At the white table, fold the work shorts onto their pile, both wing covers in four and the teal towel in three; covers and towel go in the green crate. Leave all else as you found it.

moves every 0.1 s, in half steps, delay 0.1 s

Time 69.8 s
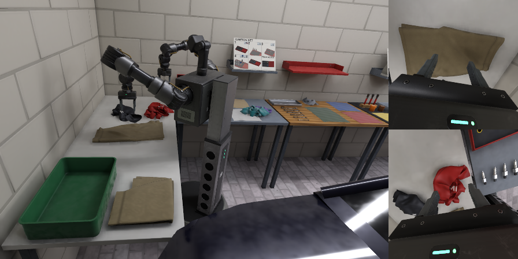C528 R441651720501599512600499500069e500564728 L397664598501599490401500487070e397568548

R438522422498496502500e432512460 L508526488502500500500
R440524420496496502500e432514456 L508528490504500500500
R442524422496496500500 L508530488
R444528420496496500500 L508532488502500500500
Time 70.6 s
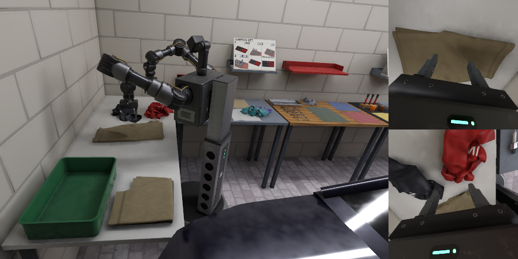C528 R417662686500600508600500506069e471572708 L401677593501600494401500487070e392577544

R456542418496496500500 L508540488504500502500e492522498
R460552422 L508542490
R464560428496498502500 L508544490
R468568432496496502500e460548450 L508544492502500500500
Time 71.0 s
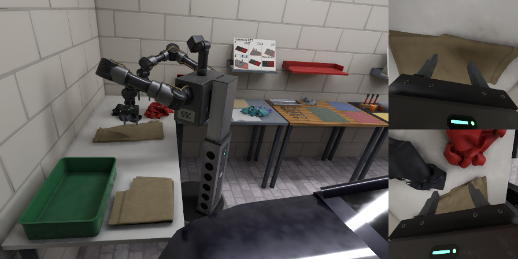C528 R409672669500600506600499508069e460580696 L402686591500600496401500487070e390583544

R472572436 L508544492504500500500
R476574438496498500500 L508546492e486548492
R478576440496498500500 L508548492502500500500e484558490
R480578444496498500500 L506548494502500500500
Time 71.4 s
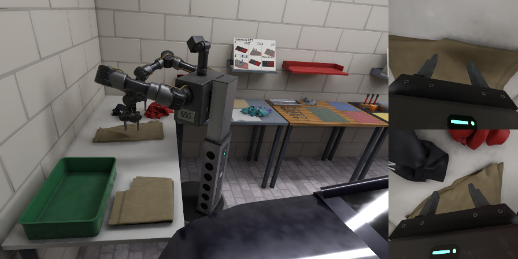C528 R403688655500600503599499510069e452591685 L404696589500600498401500487070e387591543

R482574448 L506544494
R486566456498498502500 L506538494502500500500
R490554462498498502500 L506532496
R494540470498498502500e492542482 L504524496502500500500
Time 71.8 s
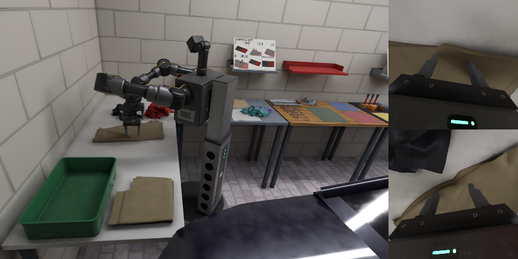C528 R400703644500600501599499512069e447604675 L405705588500600499401500487070e385601542

R496530482e496534486 L502518498
R498520492e498524494 L502514500
R500514498e500514496 L502512500
R500512500 L500512500
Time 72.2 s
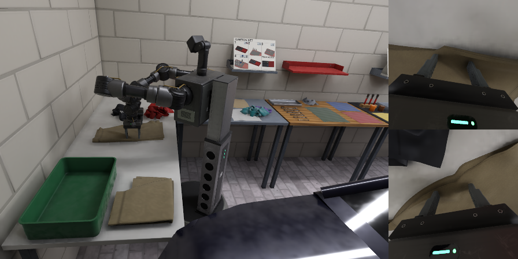C528 R399709641500600500599500512069e446612671 L406709587500600500401500487070e385605542

R502516500 L500514500
R502516500 L500516500
R500510500 L500512500
R500506500
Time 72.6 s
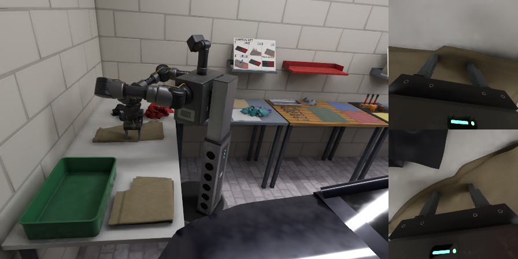C528 R399712641500600500599500512069e446614670 L406712587500600500401500487070e384607542

L500504500
L500506500500500500500
hold
L500504500
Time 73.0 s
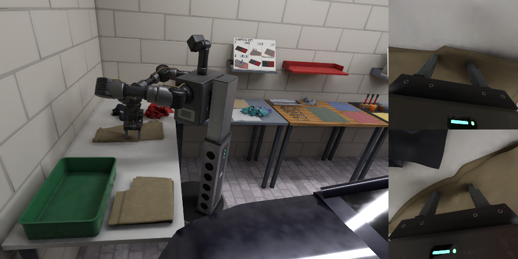C528 R399712641500600500599500512069e446614670 L406712587500600500401500487070e384607543

R500504500500500500497 L500504500500500500497
hold
hold
L500504500500500500497
R500506500500500500497
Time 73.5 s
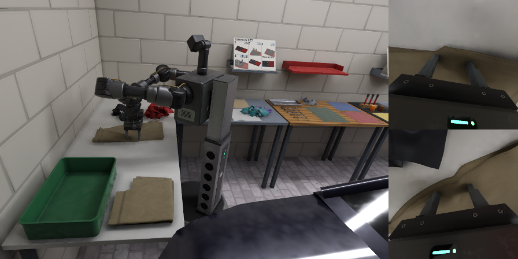C528 R399712641500600500599500512066e446614670 L406712587500600500401500487067e384607543

L500504500500500498497
R498504500500500500497
L500504500500500500497
R500506500500500500497
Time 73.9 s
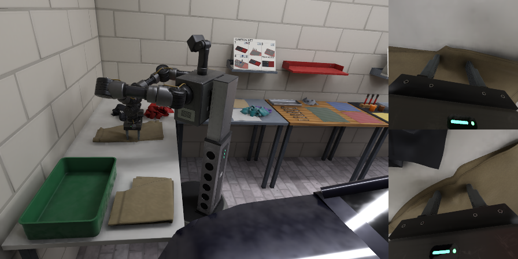C528 R399712641500600500599500512061e446614670 L406712587500600500401500488062e384607542

L500504500500500500497
R500504500500500500497
L500504500500500498497
R500506500500500500497
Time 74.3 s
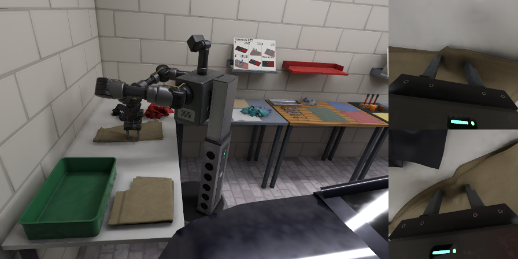C528 R399712641500600500599500512056e446614670 L406712588499600500401499488056e384607543

L500504498500500500497
R500504500500500500497
L500504500500500500497
R498506500500500500497
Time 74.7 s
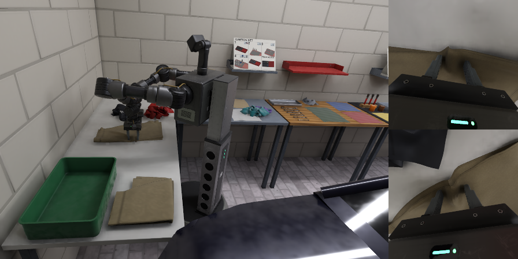C528 R399712641500600500599500512050e446614670 L406712587500600500401500488051e384607542

L500504500500500500497
R500504500500500500497
L498504500500500498497
R500506502500500500497
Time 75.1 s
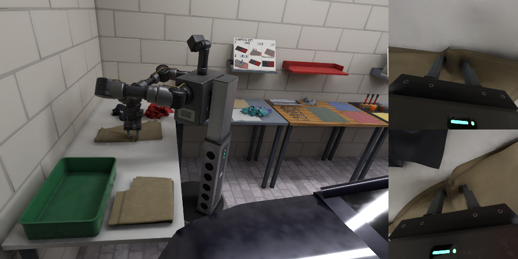C528 R399712641500600500599500512045e446614670 L406712587499600500401499488046e384607542

L500504498500500500497
R500504500500500500497
L500504500498500500497
R500506500500500500497
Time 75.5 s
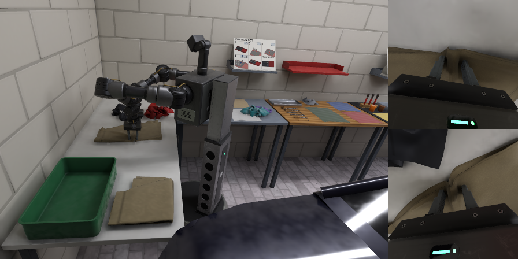C528 R399712641500600500599500512040e446614670 L406712587499600501401500488040e384608542

L500504500500498498497
R500504500500500500497
L500504500500500500497
R498506502500500500497
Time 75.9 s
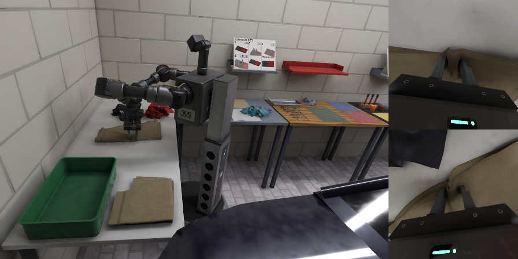C528 R399712641500600500599500512035e446614670 L406712587500600500401500487035e384608542

L500504500500500500497
R500506500500500500497
L500504498500500500497
R500506500500500498497
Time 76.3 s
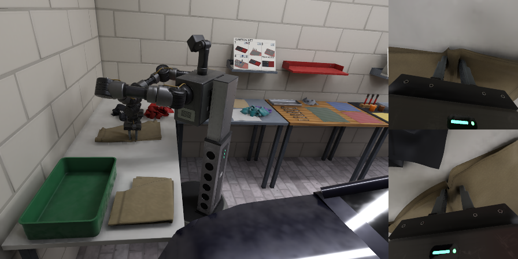C528 R399712641499600500599500512030e446614670 L406712588499600500401500488030e384608542

L498504500500500498497
R500506500500500500497
L500504498500500500497
R500506502500500500497
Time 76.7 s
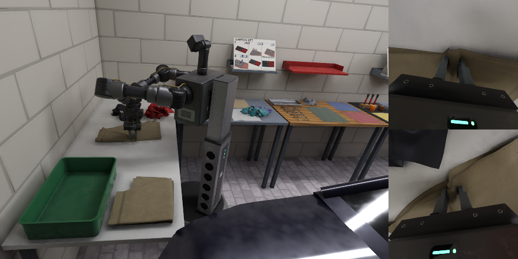C528 R399712641500600500599500512025e446614670 L406712587500600500401500488025e384608542

L500504500498500500497
R500506500500500500497
L498504500500498500497
R500508502500500498497
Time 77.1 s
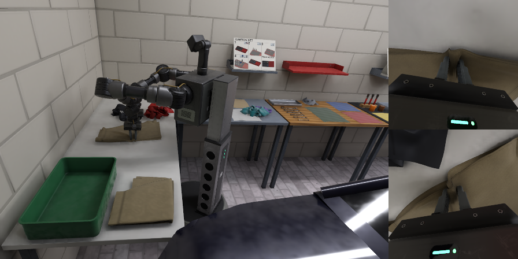C528 R399712641500600500599500512021e446614671 L406712587500600500401500488021e384608543

L498504498500500500497
R500508500500500500497
L498504500500500498497
hold
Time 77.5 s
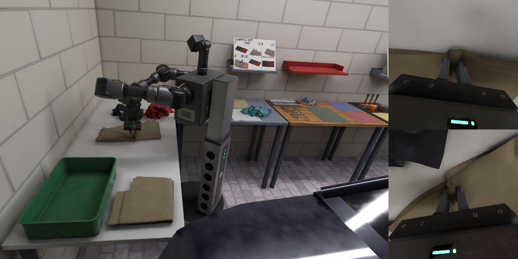C528 R399712641500600500599500512017e446614671 L406712587499600500401500488016e384608542

hold
hold
R500504502500500498493 L500502500498500500494
R500502502 L500500500
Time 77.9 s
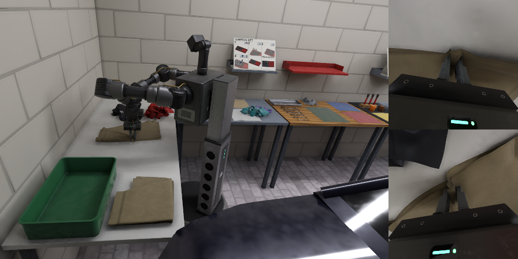C528 R399712641500600500599500512017e446614671 L406712587500600501401500488015e384608542

R500502500500500500495 L500498500500500500496
R500498500 L500494500
R502496500 L500494498
R500494500 L500494500
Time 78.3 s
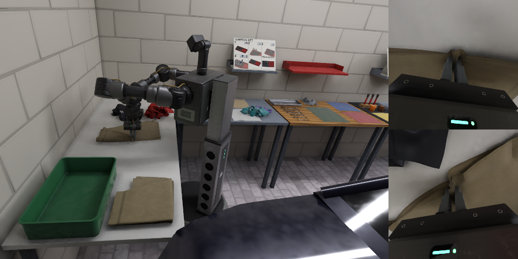C528 R399711641500600500599500513009e446614671 L406711588500600500401500487007e384607542

R500490502500500500497 L500490500500500500497
R500484502500500500497 L500482500
R502474500500500500497 L500474500
R502466500500500500497 L502468500
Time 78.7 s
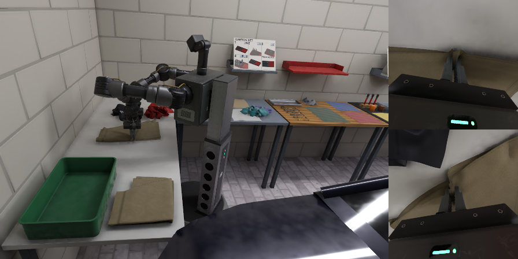C528 R399709641500600500599500513009e446612671 L406709587500600500401500487006e384605541

R500456500500500500497 L502458500
R500448500 L500448500
R500440502 L500440500e510448492
R500434502 L500434502
